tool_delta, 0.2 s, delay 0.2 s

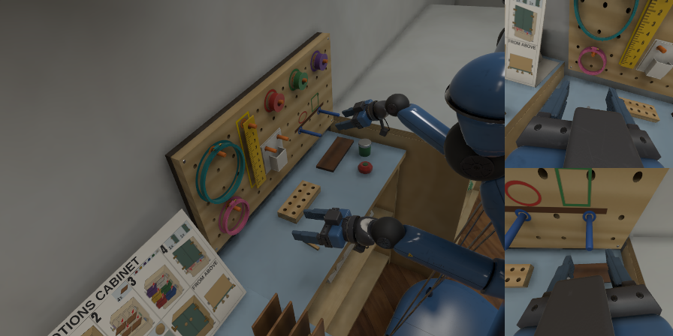R 202 828 1207, -70 49 53, 51 -18 84, 60. L 4 789 687, -86 24 45, 47 0 89, 69. Base. Camera 1016, -11 64 76, 99 17 0

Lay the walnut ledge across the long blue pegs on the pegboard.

R426488554508455515500 L500500500 B500500500
